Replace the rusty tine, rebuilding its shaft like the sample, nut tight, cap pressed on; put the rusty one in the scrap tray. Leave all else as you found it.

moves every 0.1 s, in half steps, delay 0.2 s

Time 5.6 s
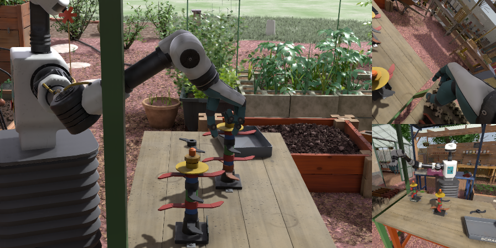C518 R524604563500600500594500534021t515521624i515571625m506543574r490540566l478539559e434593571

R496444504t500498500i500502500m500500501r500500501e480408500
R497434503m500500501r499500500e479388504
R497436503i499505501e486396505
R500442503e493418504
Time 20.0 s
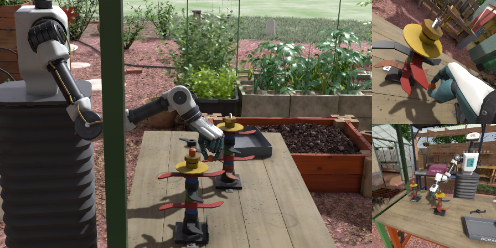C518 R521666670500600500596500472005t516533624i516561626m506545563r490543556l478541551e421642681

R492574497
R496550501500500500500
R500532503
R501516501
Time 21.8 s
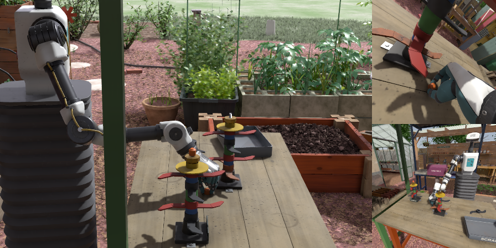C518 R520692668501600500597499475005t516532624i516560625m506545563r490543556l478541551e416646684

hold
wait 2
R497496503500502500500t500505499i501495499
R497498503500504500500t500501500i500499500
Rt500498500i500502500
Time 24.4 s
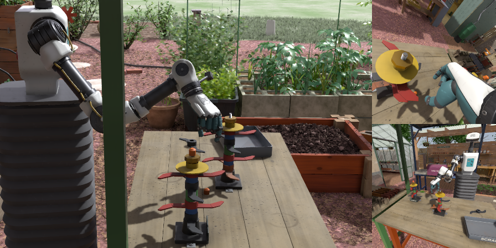C518 R521644673500600500568500427034t515513625i515581626m506544574r490541566l479539560e436637696

R558434574500522500500
R554438570500522500500
R547446560499518499500
R531468540499514499500
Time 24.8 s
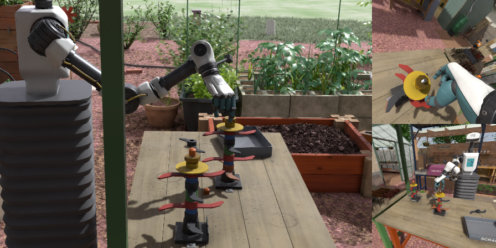C518 R534632687499600500556500417034t515513625i515581626m506544574r490541566l479539560e451624714

R515490521
R503502506501504499500
hold
hold
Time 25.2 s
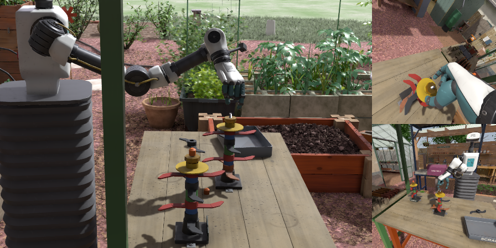C518 R541625696500600499548500412034t515513625i515581626m506544574r490541566l479539560e457612721

hold
hold
R489508489499508501500t500502500i500498500
R483522474499514501500t500508499i500493499m500500499r500500499l500500499
R482532470500516500500t500504500i500496500m499500500r500499500
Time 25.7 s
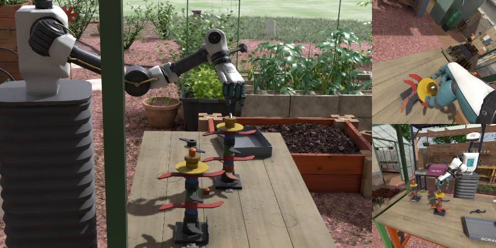C518 R541626696500600500547500412034t515513625i515581626m506544574r490541566l479539560e457612721

R485532479501512499500t500499500i500501500m500500501l501500500
R490530490m500500501r500500501l500500501
R494528497t500504500i500495500
R497518503t500505500i500495500
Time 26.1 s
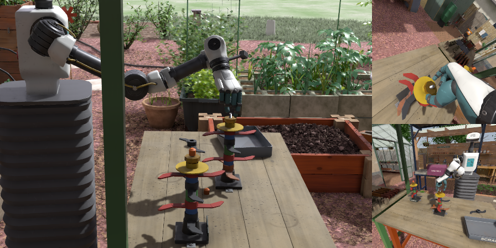C518 R539632691500600500539500408028t515517624i515577625m506544574r490540566l479539559e455616719

R497510503t500505500i500495500
Rt500505500
R497496503i500499500
Rt500504500
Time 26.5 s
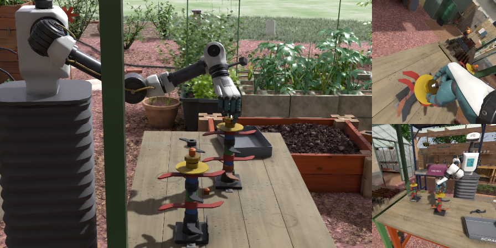C518 R538636690500600500538500408024t515520624i515574626m506544574r490540566l478539560e454618718

R497496503t500506499i500492499r500500499l501500499
Rt502521494i503476494m500500497r500500497l501501498
Rt504535486i506463485l501500497
Rt504539483i506460482m500500497r500500497
Rt504540483i507459482m500500497r500500497l500500497
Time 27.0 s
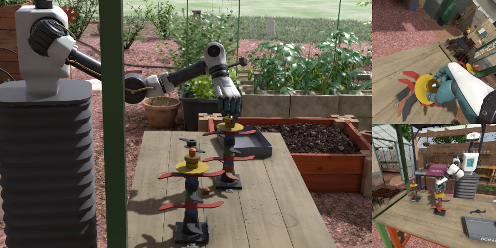C518 R538637690500600500538500408019t515524624i515572625m506544573r490540565l479539558e454618718

Rm500500497r500500497
R499496501500476500500m500500497r500500497l501501498
R499496501500432500500m500500497r500500497l501501498
R497496500500396500500
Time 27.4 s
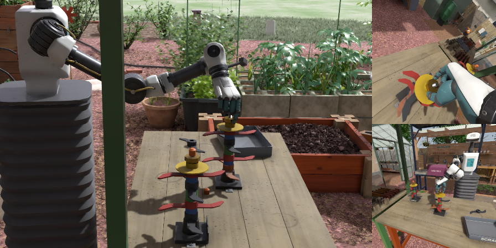C518 R538637690500600500539500408018t515525624i516572625m506544569r490540561l479539555e454618718

R497496500499380499500m500500497r500501497l500500498
R499496501499404499500
R499496501499446499500m500500497l500501498
hold
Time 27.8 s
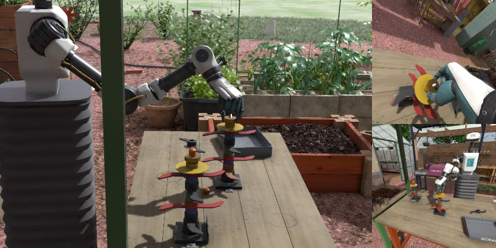C518 R538636690500600500588500452018t515525624i516571625m506544565r491541558l479540553e448627710

Rm500501498r499501499l500501499
hold
R500496503500496500500t504537484i505462484r499501499l499501499
R499496501501466501500t504533488i505467488r500502499
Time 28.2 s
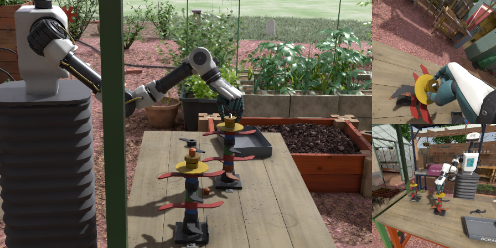C518 R538636690500600499594500465018t515525624i516571625m506544563r490541557l479541551e447628706

R499496501501432501500t503529490i503470490
R500496500500410500500t503527491i505473491
R499496501501404499500t502525492i505475492
R499496501501402499500t501524493i504476493
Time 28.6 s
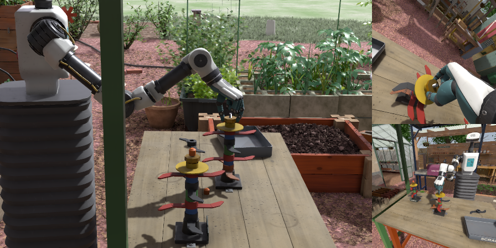C518 R538636690499600499600501493019t516524624i514571625m506545562r490543556l478542550e446628701

R500496503503402500500t500523493i503477493
R499496504501404501500i503478494
R499496504500408500500t500517496i503484496
R499496504501436499500t500506499i501495499
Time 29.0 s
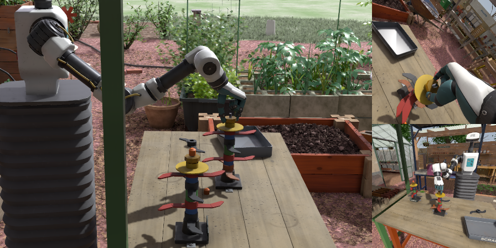C518 R538636690500600499583501555020t516523624i514571625m506545562r490543556l478542550e448622689

R499496504501470499500t500499500i499501500
R497496503500494500500t500498500i500504500
R497496503500510500500t499497500i500506500
R497496503500544500500t499494499i501507500m500499505r500498504l501498503
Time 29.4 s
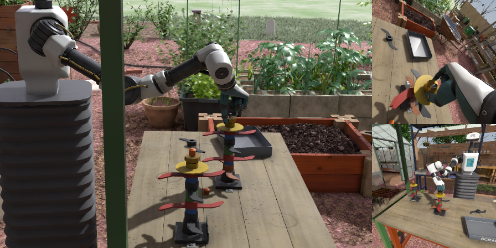C518 R538636690500600500558500582023t517520625i515571625m506545562r490543556l478542550e454612688

R496498501500582500500t498494499i500504500m500499506l500499503
R496498501500606500500t499497500i500501500m500501507r500498507l500499504
R496496501500612500500t499500500m500500506r500500504l500499503
R497496503500612500500t500502500m500500505r500500502l501498504
